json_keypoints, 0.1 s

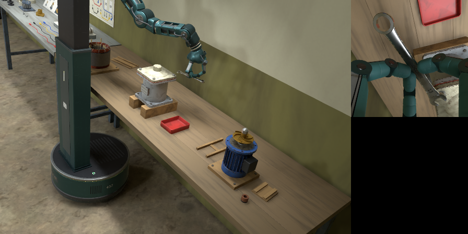R 304 -538 248, -4 0 -100, -71 71 3, 7, tips 0 -7 137, 18 11 137, -6 4 137. Base. Camera -893 -1738 986, 59 63 -51, 78 -62 13
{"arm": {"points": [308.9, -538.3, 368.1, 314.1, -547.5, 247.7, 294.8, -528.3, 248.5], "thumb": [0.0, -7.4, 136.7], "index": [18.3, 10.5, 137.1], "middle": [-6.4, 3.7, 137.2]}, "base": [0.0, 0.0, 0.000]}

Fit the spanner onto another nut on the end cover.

{"arm": {"points": [307.8, -542.0, 372.9, 310.4, -548.5, 252.7, 296.2, -534.4, 253.3], "thumb": [0.0, -4.3, 134.5], "index": [12.1, 7.4, 133.6], "middle": [-1.3, 0.6, 133.0]}, "base": [-0.1, 0.0, 0.000]}
